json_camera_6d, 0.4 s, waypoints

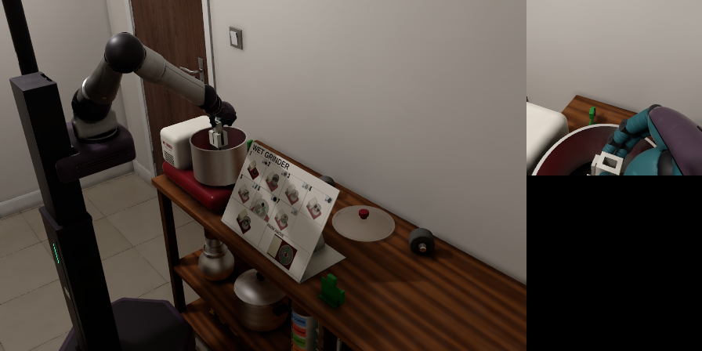R -162 -185 1877, -28 55 79, 77 -35 53, 14, tips 15 33 124, 23 62 125, 7 62 125, -10 43 56, -22 42 51. Base. Camera 1054, -3 -87 -50
{"arm": {"position": [-0.162, -0.185, 1.877], "rotation": [-0.568, -0.757, 0.323, 0.772, -0.355, 0.527], "gripper": 0.014, "thumb": [0.015, 0.033, 0.124], "index": [0.023, 0.062, 0.125], "middle": [0.007, 0.062, 0.125], "ring": [-0.010, 0.043, 0.056], "little": [-0.022, 0.042, 0.051]}, "base": [0.000, 0.000, 0.000]}

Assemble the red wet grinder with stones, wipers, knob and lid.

{"arm": {"position": [-0.160, -0.131, 1.908], "rotation": [-0.569, -0.755, 0.325, 0.772, -0.355, 0.527], "gripper": 0.000, "thumb": [0.016, 0.046, 0.120], "index": [0.022, 0.056, 0.123], "middle": [0.006, 0.056, 0.122], "ring": [-0.010, 0.043, 0.056], "little": [-0.021, 0.041, 0.052]}, "base": [0.000, 0.000, 0.000]}
